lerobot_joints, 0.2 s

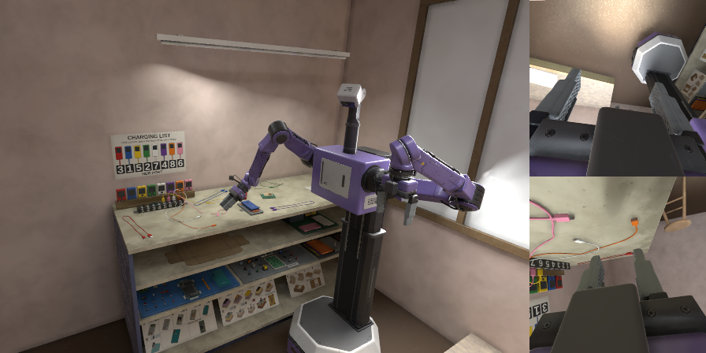R joints 127 -11 -31 125 -50 62 -156, 516 -398 87, 76 -5 -64, 6 100 0, 42. L joints 70 105 144 116 37 165 124, 309 463 349, 0 0 -100, 0 -100 0, 94. Torso joints 753. Base. Camera 1144 1038 753, -50 -81 -30, -86 51 4
{"right_j1.pos": 127.2, "right_j2.pos": -10.5, "right_j3.pos": -31.5, "right_j4.pos": 124.9, "right_j5.pos": -49.8, "right_j6.pos": 62.3, "right_j7.pos": -156.3, "right_grip.pos": 45, "left_j1.pos": 70.3, "left_j2.pos": 104.6, "left_j3.pos": 143.7, "left_j4.pos": 115.8, "left_j5.pos": 36.5, "left_j6.pos": 164.8, "left_j7.pos": 124.0, "left_grip.pos": 100, "t1.pos": 753.0, "forward.pos": 0.0, "left.pos": 0.0, "turn_left.pos": 0.0}

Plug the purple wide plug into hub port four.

{"right_j1.pos": 127.2, "right_j2.pos": -10.5, "right_j3.pos": -31.5, "right_j4.pos": 125.0, "right_j5.pos": -49.8, "right_j6.pos": 62.4, "right_j7.pos": -156.3, "right_grip.pos": 45, "left_j1.pos": 70.4, "left_j2.pos": 104.7, "left_j3.pos": 143.7, "left_j4.pos": 115.8, "left_j5.pos": 36.5, "left_j6.pos": 164.8, "left_j7.pos": 124.0, "left_grip.pos": 100, "t1.pos": 753.1, "forward.pos": -63.1, "left.pos": 0.0, "turn_left.pos": 0.0}
